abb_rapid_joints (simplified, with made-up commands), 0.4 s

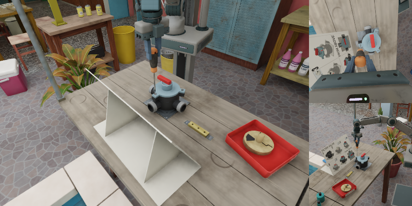R joints -17 51 12 47 -9 84 137, 678 251 278, -1 0 -100, -93 36 1, 30. Torso joints 592. Camera 1201 613 581, -63 -44 -65, -55 83 -3
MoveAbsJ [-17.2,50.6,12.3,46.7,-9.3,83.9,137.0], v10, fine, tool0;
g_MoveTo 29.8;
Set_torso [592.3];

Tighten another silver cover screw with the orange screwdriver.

MoveAbsJ [-13.3,51.5,23.5,44.4,-18.1,87.1,85.1], v150, fine, tool0;
g_MoveTo 20.1;
